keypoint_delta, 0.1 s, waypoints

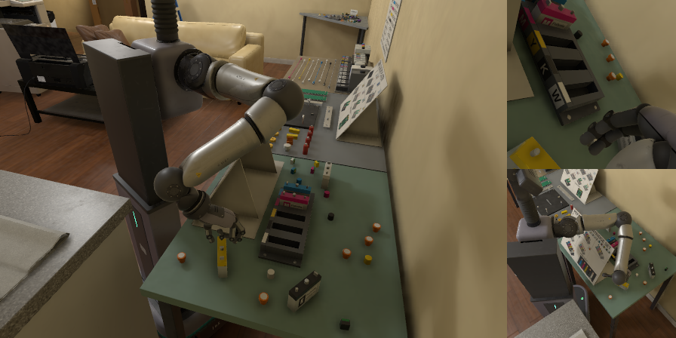R -61 549 519, 0 100 0, 99 0 10, 41, tips 13 13 105, 20 66 105, 6 66 105, -8 33 55. Base. Camera 1465, 1 56 83, 100 -2 0

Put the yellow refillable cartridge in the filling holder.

R496504501495499500504500501t500500499i500500500m500500499r500500500 B500500500
